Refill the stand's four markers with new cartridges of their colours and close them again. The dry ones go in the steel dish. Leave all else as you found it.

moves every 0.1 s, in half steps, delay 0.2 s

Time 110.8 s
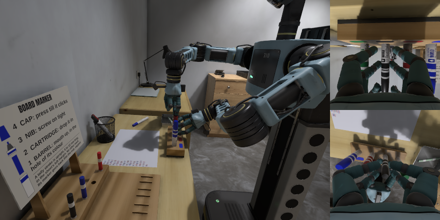C520 R512566431500600500483500599016t519484609i519516609m481517631r481484630e547503499 L520586431414550509490500401030t519523631i519477631m481486629r481516630e556544353

Rm500485493r500515493
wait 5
R506500491502454501500
R509500484502408501500
R513500479503372499500
R516498481503360499500
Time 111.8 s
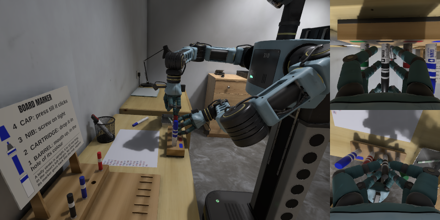C520 R512566430500600500473500596016t519484609i519516609m481515630r481486629e547503499 L520586431414550509490500401030t519523631i519477631m481486629r481516630e556544353

R521498485503356499500
R524498488501354498500
R525498493501354498500
R525498497501356498500
R527496502500356500500
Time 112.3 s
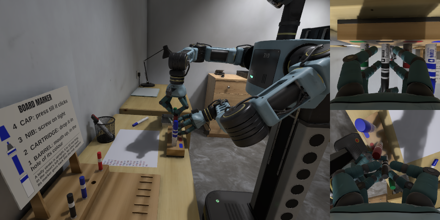C520 R516566427500600502402499520016t519484609i519516609m481515630r481486629e546504496 L520586431414550509490500401030t519523631i519477631m481486629r481516630e556544353

R525494508500356500500
R525492512501354498500
R519492516503362499500
R514494514503400499500
hold
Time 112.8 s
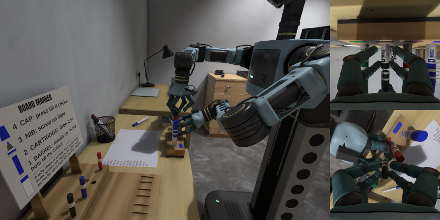C520 R521565428499600501425500434016t519484609i519516609m481515630r481486629e547504499 L520586431414550509490500401030t519523631i519477631m481486629r481516630e556544353

R503498503500480500500
R502500501
R503500499500500500500
hold
hold
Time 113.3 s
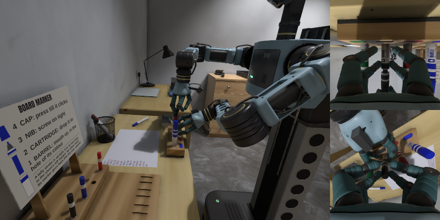C520 R522565429498600501451500413016t519484609i519516609m481515630r481486629e547504501 L520586431414550509490500401030t519523631i519477631m481486629r481516630e556544353

hold
Lm500495500r500505500
Lm500492499r500509500
Lm500494498r500508499
Lm500492499r500508499
Lm500496501r500502500
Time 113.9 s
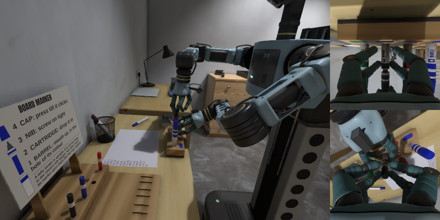C520 R522565429498600501451500413016t519484609i519516609m481515630r481486629e547504501 L520586431414550509490500401030t519523631i519477631m481482629r481521630e556544353

Lm500498502r500499501
Lm500500503
Lr500498501
hold
hold
R502486501
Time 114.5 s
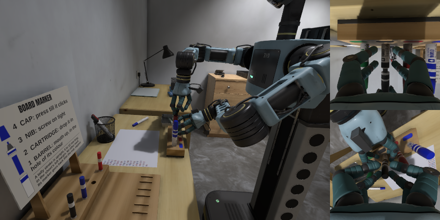C520 R522565429498600501451500413016t519484609i519516609m481515630r481486629e547504501 L520586431414550509490500401030t519523631i519477631m481477631r481523631e556544353

R502472501
R502456501
R502448501 L502498501
R500454500500504500500 L502488501
R495464502500512500500 L502478501498502499500
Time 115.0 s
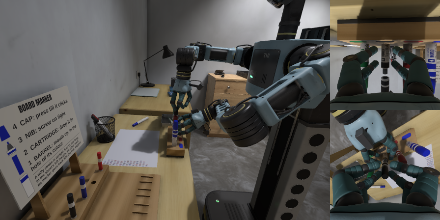C520 R522560429498600501451500413016t519484609i519516609m481515630r481486629e547502501 L520586431414550509490500401030t519523631i519477631m481477631r481523631e556544353

R482474508500524500500 L502472501
R465480518498532499500 L502474501
R441482530498540499500e501490503 L504482501
R421482542498546499500e502488501
R408482547500548500500
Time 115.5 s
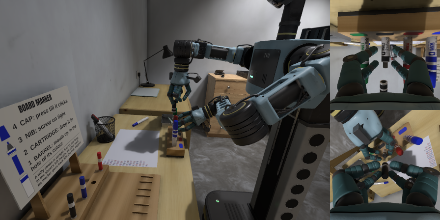C520 R518554431499600501440500420016t519484609i519516609m481515630r481486629e547499501 L520582431414550509489500401030t519523631i519477631m481477631r481523631e555542352

R403484548499550502500 L502498501
R404484546499550502500
R409486544499550502500
R417488540499546502500
R423492536499542502500
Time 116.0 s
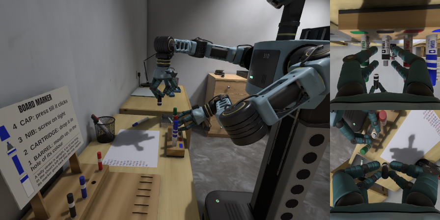C520 R497551441500600500415500448016t519484609i519516609m481515630r481486629e547498499 L520581431414550509489500401030t519523631i519477631m481477631r481523631e555542352

R433494533499536502500
R442496531501530503500
R459496522501522503500
R473498515501514503500
R486498509
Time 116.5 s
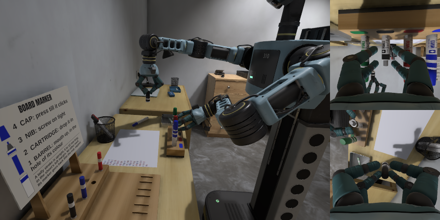C520 R483549447500600500404500471016t519484609i519516609m481515630r481486629e546498491 L520581431414550509489500401030t519523631i519477631m481477631r481523631e555542352

hold
hold
hold
hold
hold
hold
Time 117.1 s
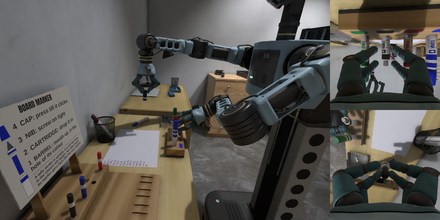C520 R481549448500600500403500474016t519484609i519516609m481515630r481486629e546498489 L520581431414550509489500401030t519523631i519477631m481477631r481523631e555542352

hold
Lm500503501r500497501
Lm500507498r500493498
Lm500507498r500493498
Lm500507498r500493498
Lm500507498r500493498
Lm500507498r500493498
Lm500507497r500493497
Lm500507497r500493497
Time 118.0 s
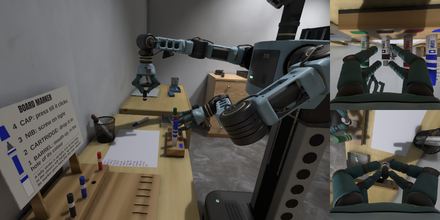C520 R481549448500600500403500474016t519484609i519516609m481515630r481486629e546498490 L520581431414550509489500401030t519523631i519477631m481486629r481514629e555542352

hold
hold
L503488499
L503472499
L503446499
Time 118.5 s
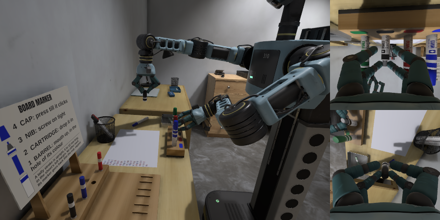C520 R481549448500600500403500474016t519484609i519516609m481515630r481486629e546498490 L520581431414550509489500401030t519523631i519477631m481488628r481512628e555542352

L502424501
L502412501e482466502
L502412501
L500424500
L502440501500502500500
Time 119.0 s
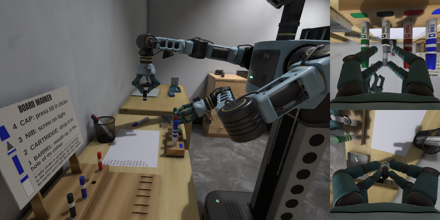C520 R481549448500600500403500474016t519484609i519516609m481515630r481486629e546498490 L520571431414551509489500401030t519523631i519477631m481488628r481512628e553539352

L502460501497508497500
L506474500496516494500
L510486506491526490500
L517492516491534486500
L524500531488540482500
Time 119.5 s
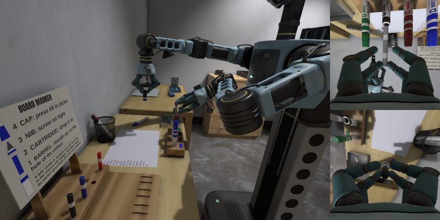C520 R481549448500600500403500474016t519484609i519516609m481515630r481486629e546498490 L521559431416553513484499401030t519523631i519477631m481488628r481512628e551533349

L532504549488542480500
L536512571488544480500
L536518588488544480500
L527522599488544480500
L515526603488544480500
